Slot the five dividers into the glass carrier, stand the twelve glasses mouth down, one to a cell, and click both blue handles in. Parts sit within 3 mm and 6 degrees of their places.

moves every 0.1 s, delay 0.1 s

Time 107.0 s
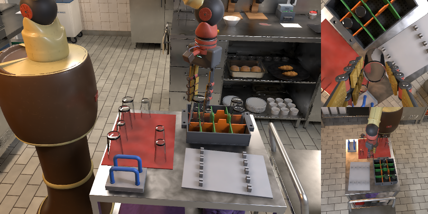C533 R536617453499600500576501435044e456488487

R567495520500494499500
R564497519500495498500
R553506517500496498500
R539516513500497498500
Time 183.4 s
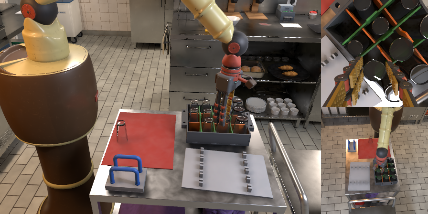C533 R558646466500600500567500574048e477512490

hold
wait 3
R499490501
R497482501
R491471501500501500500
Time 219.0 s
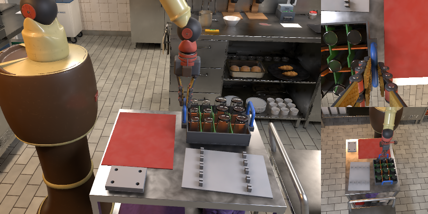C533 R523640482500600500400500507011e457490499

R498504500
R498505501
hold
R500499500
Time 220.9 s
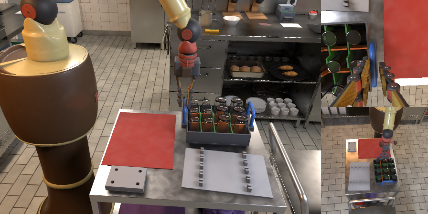C533 R523641482500600500400500507021e457490499

hold
hold
hold
hold
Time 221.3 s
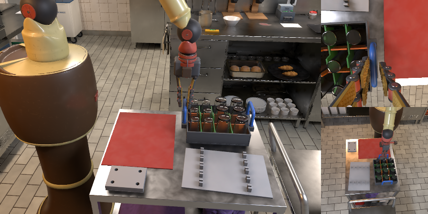C533 R523641482500600500400500507020e457490499

hold
R499493500
R499485500
R499473501
R498463501500500500540
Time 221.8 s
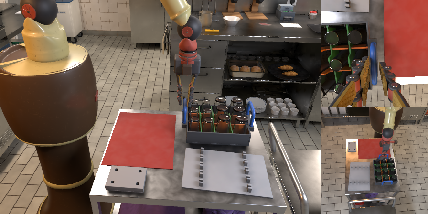C533 R523637482500600500400500507020e456489499

R499457501
R499457500
R499463500
R499472500
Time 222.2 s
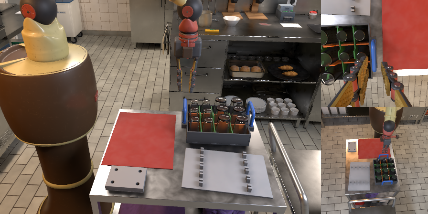C533 R523621482501600500400501507030e449480501

R500481500
R500487500
R499492500
R498494500
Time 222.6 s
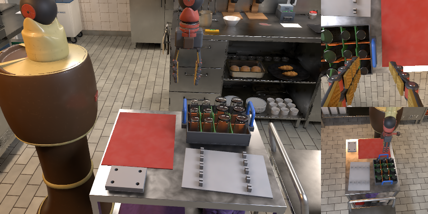C533 R523614482500600500400500507060e445477502

hold
hold
hold
hold
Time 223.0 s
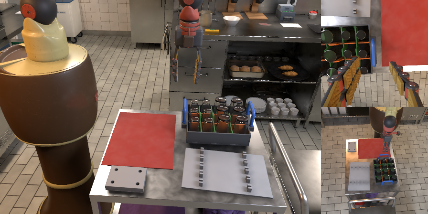C533 R523613482500600500400500507060e444476502

hold
hold
hold
hold
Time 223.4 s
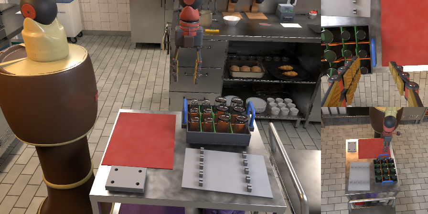C533 R523613482500600500400500507060e444476502

hold
hold
hold
hold
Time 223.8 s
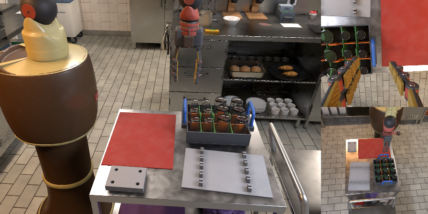C533 R523613482500600500400500507060e444476502

done
